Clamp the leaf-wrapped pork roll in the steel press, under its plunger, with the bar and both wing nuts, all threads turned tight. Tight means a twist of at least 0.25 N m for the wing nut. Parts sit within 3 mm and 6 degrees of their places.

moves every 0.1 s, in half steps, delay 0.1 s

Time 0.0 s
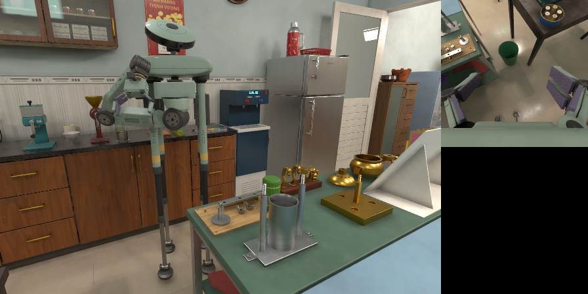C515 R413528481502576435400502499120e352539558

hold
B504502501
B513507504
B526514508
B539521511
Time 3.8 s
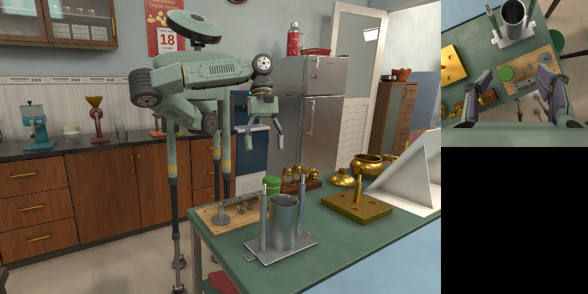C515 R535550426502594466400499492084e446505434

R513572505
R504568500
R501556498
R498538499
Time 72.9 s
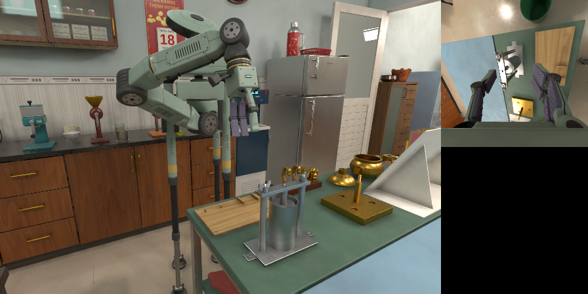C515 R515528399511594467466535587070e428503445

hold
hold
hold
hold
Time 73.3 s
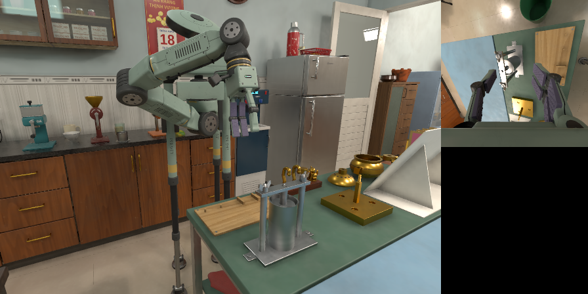C515 R515528399511594467465534587070e428503445

hold
hold
hold
hold
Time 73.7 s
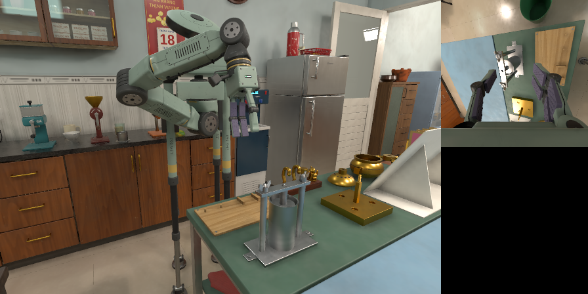C515 R515528399511594467465534587070e428503445

done
